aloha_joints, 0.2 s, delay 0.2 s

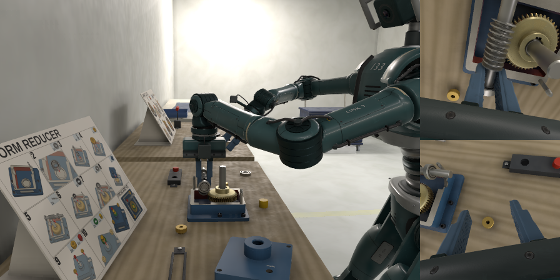R joints 81 45 -91 110 -125 48 38, 542 -85 139, 56 42 -71, 61 -79 1, 53. L joints 67 27 -61 75 -115 101 -35, 553 179 91, 0 -1 -100, -97 -26 0, 14. Torso joints 435. Base. Camera 334 1078 392, 22 -96 -20, -98 -22 1
[1.167, 0.480, -1.056, 1.314, -1.999, 1.766, -0.614, 0.13, 1.413, 0.788, -1.580, 1.913, -2.174, 0.830, 0.670, 0.49, 0.435, 0.000, 0.000, 0.000]

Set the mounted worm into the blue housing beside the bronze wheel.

[1.120, 0.481, -1.076, 1.297, -2.022, 1.699, -0.627, 0.00, 1.413, 0.789, -1.580, 1.914, -2.175, 0.831, 0.671, 0.49, 0.435, 0.000, 0.000, 0.000]
